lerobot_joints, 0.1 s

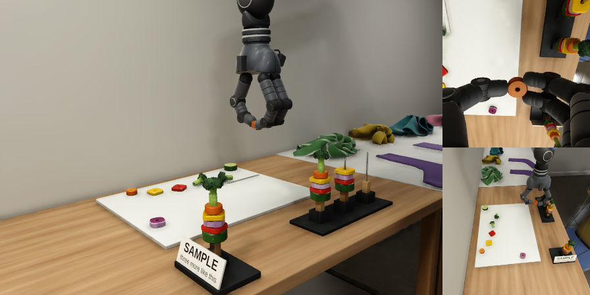R joints 126 32 -116 115 -72 25 11, 684 -128 203, -1 1 -100, -93 36 1, 19, tips 0 -22 157, 15 18 160, -15 20 160. Torso joints 626. Camera 291 642 349, 52 -82 -21, -85 -53 -4
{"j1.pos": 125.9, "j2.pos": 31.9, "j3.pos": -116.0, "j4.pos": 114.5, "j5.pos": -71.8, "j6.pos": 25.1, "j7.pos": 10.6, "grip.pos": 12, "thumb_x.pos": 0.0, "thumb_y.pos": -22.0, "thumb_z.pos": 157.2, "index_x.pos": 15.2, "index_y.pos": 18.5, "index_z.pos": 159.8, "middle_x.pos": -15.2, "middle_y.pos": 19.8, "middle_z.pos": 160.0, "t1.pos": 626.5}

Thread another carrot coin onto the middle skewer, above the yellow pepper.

{"j1.pos": 130.0, "j2.pos": 34.2, "j3.pos": -118.0, "j4.pos": 121.1, "j5.pos": -69.9, "j6.pos": 26.7, "j7.pos": 13.9, "grip.pos": 2, "thumb_x.pos": 0.0, "thumb_y.pos": -17.9, "thumb_z.pos": 155.3, "index_x.pos": 15.2, "index_y.pos": 14.5, "index_z.pos": 157.9, "middle_x.pos": -15.2, "middle_y.pos": 13.9, "middle_z.pos": 157.1, "t1.pos": 626.7}
